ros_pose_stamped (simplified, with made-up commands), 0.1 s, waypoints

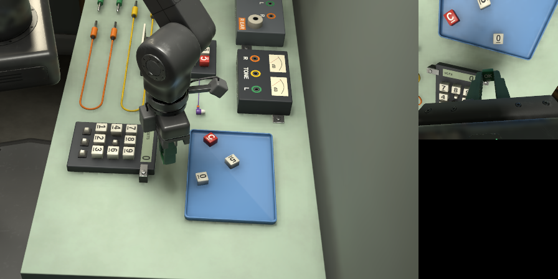R 333 -411 77, 0 0 -100, 6 -100 0, 20. Camera 167 -1154 954, 21 64 -74, 97 -26 5
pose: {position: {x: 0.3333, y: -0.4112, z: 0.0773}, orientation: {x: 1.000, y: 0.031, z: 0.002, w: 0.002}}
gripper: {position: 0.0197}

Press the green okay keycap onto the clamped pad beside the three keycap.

pose: {position: {x: 0.3032, y: -0.3954, z: 0.0775}, orientation: {x: 1.000, y: -0.003, z: -0.001, w: 0.001}}
gripper: {position: 0.0000}
